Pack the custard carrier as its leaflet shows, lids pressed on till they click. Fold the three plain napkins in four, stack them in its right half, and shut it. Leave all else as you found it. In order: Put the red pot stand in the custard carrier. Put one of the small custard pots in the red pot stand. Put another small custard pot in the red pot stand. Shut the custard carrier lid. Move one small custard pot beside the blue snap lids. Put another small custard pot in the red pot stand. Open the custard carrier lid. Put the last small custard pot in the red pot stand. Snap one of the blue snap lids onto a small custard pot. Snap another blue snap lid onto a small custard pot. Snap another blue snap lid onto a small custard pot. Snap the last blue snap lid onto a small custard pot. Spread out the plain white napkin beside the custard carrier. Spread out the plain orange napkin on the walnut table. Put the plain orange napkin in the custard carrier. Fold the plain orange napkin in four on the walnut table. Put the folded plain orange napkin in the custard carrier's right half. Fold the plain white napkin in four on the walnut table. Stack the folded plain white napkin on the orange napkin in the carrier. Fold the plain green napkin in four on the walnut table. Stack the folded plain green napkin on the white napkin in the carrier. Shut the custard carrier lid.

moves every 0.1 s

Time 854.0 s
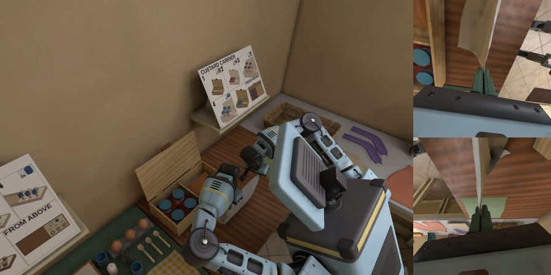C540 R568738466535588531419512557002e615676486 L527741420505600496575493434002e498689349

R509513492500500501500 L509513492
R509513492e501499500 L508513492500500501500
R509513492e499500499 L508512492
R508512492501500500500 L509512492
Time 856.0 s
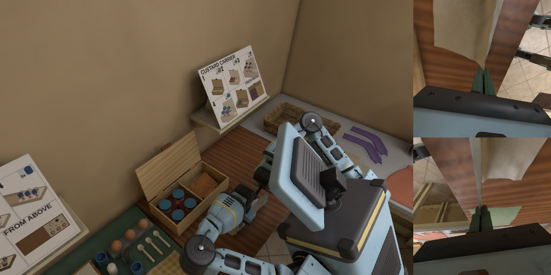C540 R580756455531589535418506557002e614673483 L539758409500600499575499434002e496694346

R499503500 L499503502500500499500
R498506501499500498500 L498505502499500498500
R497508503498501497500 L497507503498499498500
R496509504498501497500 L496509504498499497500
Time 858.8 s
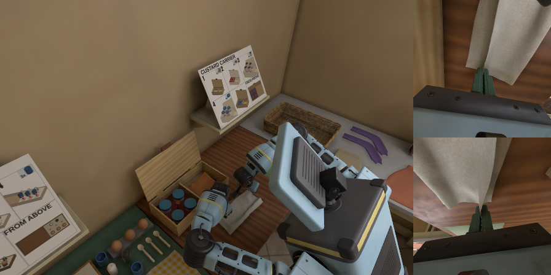C540 R561776474531588535418506558002e605690485 L519779430500600500575500434002e496707358

hold
R500500500
R500500500500500500514 L499500500500500500514
R499500500500500500505 L499500500500500500505
R499499501500500500510 L499500500500500500506
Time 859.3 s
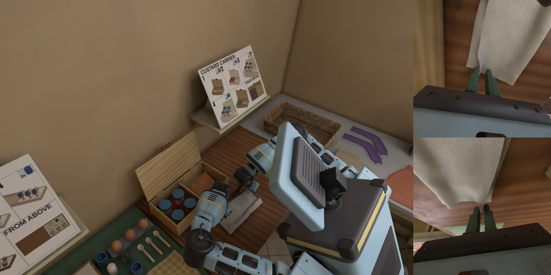C540 R561776474531588536418505558013e605690485 L518779430500600500575500434012e496707358

R499499501 L499499501
R499498501500500500514 L499498501500500500516
R498496501499500500500 L499496501
R498494502499500501506 L498494501500500500506
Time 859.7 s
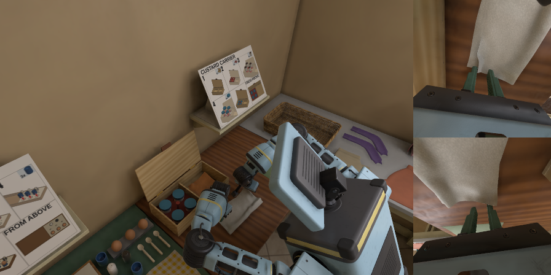C540 R561776474531588535418505557023e605690485 L518778430500600500575500434023e497706358

R499492502498500501500 L498491501
R499490502498500502505 L499489500500500500505
R498488502497499502500 L500488500500499500500
R497488501496498502504 L502488500500497500504
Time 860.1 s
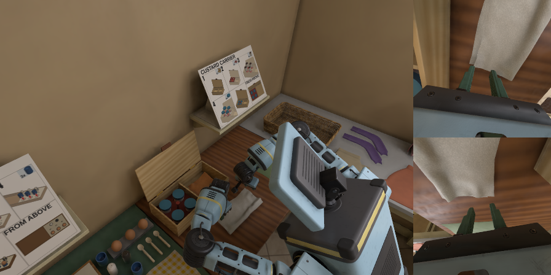C540 R560772475529590533418505557034e608688487 L517774430500600500575500434035e497704357

R495491500496495502500 L504490499500494500500
R493493499495491501503 L507492498500490500503
R492494498493487501500 L509493498501485500500
R491496496492484501503 L512494498501483500503e501492499
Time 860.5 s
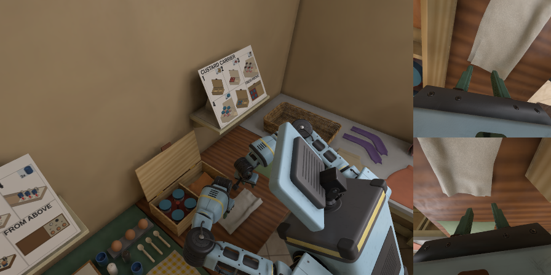C540 R557767475523593528411508545041e610687489 L520769430500600501585501447042e497702357

R490497496492483500500 L512495497501482499500e502491501
R489496496492484500503 L513496497501481499503e501495500
R490497496492484501500 L512496497501481499500e501496500
R490497496492483501503 L512495498500482500503
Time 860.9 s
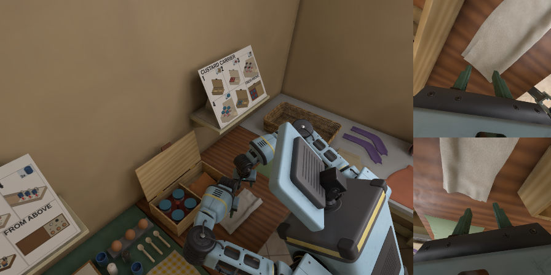C540 R552766473516597521403512520047e612689490 L526767429500600502596501473048e497699356

R490496496492483501500 L513495498500482500500
R490496496492483501503 L513496498501482499503
R491497495492484500500e500502501 L512496498501482499500
R490498495493484500503 L512497499501482500503
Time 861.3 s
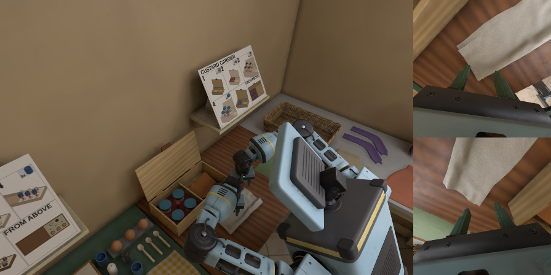C540 R548764471511599512401512492053e612690491 L531765428500600503600500501054e498697357

R490500494494485501500 L513499500501483500500
R490501493494486502500 L513501502500483499500
R489502493495486502500 L513502505500484499500
R489503493495487501504 L513503506501485500504e505497511
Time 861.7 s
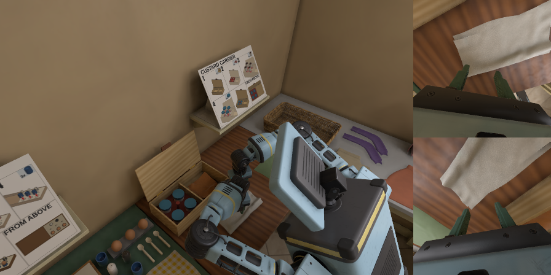C540 R544765468507600505405508469056e611693491 L537765429499600504596500527057e499696361

R489503492495487502500 L513503506501485500500e506494511
R489503491496487502500 L512503505501484500500
R489503491496487502500 L512503506500485500500
R490503491496487502504 L512503506500486500504
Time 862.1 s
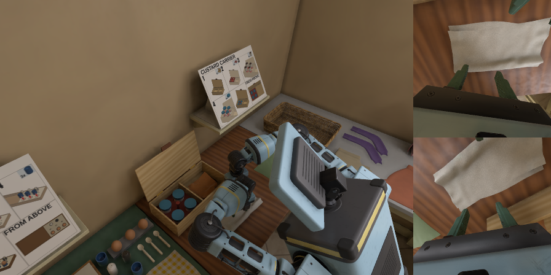C540 R539766464504600499413503450060e608697490 L542767431498600504587500549061e502695366

R491504493496490501500 L511504506501488500500
R492504493497492501500 L510504506501490500500
R493505492499494501500 L508505506500493500500
R494506493500496500500 L507505507500496500500
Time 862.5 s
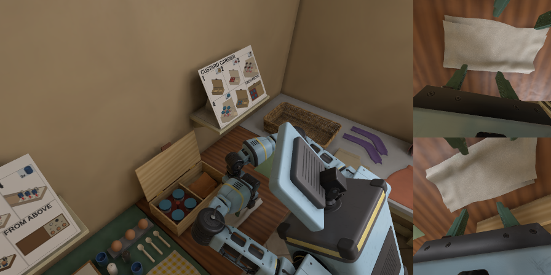C540 R536767461503600496420500440064e606700489 L546768434497600504579500561065e504695371

R495505494500497500500 L506506507500497500500
R495505494500497500500 L506506506500497500500
R495505494500497500500 L505505506500497500500
R496505494500497500500 L504504506500498500500
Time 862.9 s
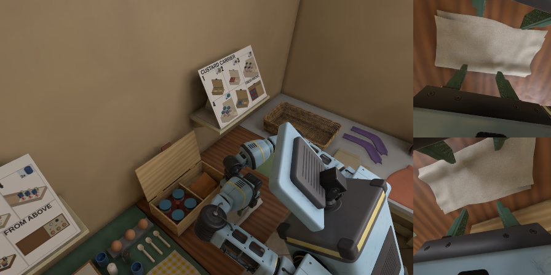C540 R533770458504600496424500435064e603701487 L549771437496600504576500565065e506697375

R497503496 L503503504500499500500
R498502498500499500500 L502502502500499500500
R499501499 L501501501
hold
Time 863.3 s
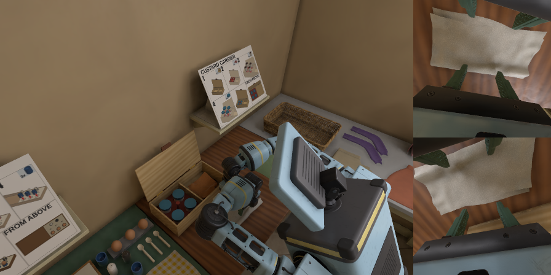C540 R532771457504600496425500434064e601702486 L550772438496600504575500567065e507697377

hold
R500501500 L500501500
R500503500 L500503500
R500506500501501501500 L500505500501499500500
R499507500 L500507500
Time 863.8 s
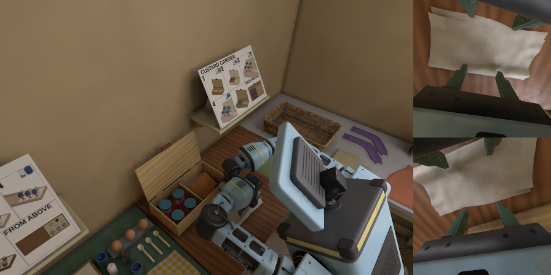C540 R532773456503600497425500434064e601703486 L550774438496600505574500567065e507698377

R499509500501500501500 L500509500501500501500
R499510500502500502500 L500510500
R499510499502501502500 L500509500500499501500e502500503
R499509499501501501497 L500509500501499501500
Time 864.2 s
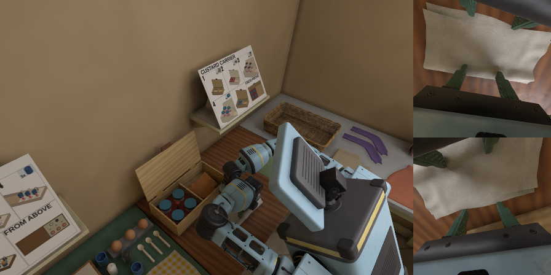C540 R531777456501600499424500435064e601704486 L550778438495600505574500568065e507699378

R499509500501501501500 L500508501
R499508500 L500508500
R499506500501500501500 L500506500
R499504500 L500504500
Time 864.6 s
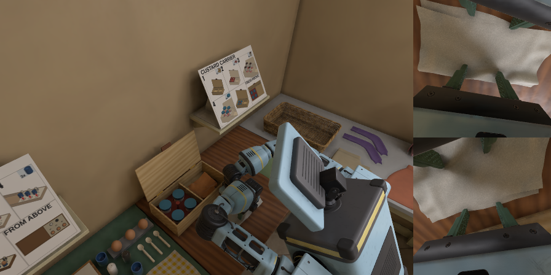C540 R531780456499600500424500435061e601706486 L550781438494600506574500568065e507701378

hold
hold
hold
R500501500 L500502500
R500504500 L500505500
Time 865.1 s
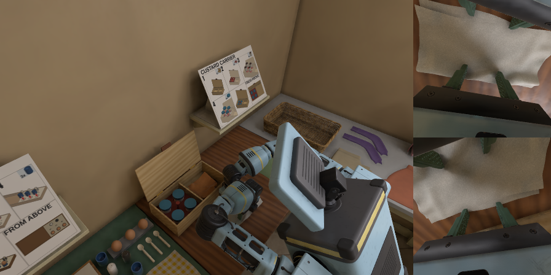C540 R531781456499600501424500435061e600706486 L550782438494600506574500568065e507701378

R500506501 L500506500
R500506501 L499505500
L499505500
L499505500500499500500
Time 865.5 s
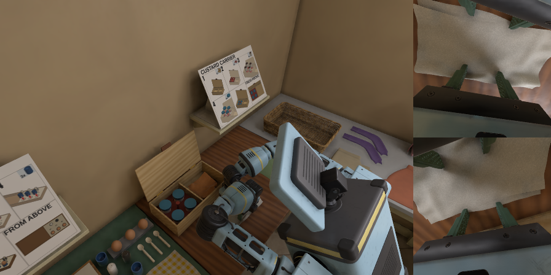C540 R531781456499600501424500435061e600706485 L550782438494600506574500568064e507702378

L499504500
R500504501 L500504500500500500500
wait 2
R500504501500500500500 L499503500
hold
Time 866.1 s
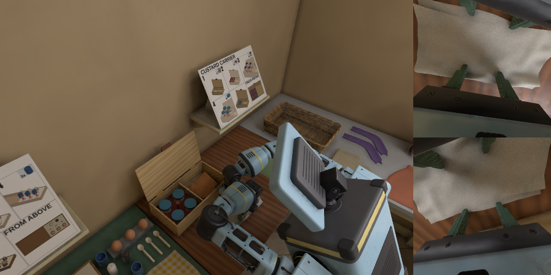C540 R531781456500600501424501436061e600706485 L550782438494600506574500568064e507702378

R500504501501500500500
L500504500
R500505501
hold
hold
L499503500
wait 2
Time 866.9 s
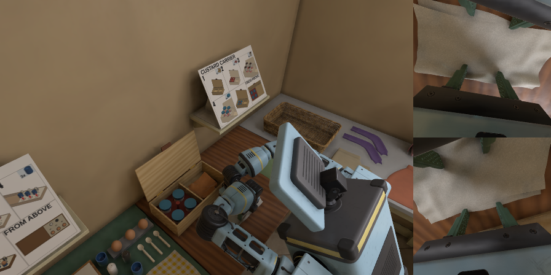C540 R531781456500600501424501435061e600706485 L550782438494600506574500568064e507702378

R500504501500500499492 L500504500500500500490
L500504500500500500490
L499504500500500500490
L499503500
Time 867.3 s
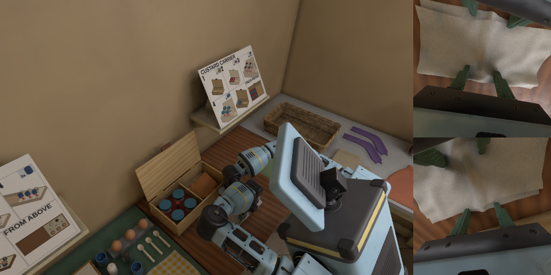C540 R531781456500600501424501435054e600706485 L550782438494600506574500568054e507702379

R500505501501500500493 L499503500500500500494
hold
hold
R501504501 L499504500
R501504501500500499492 L499504500500500500492
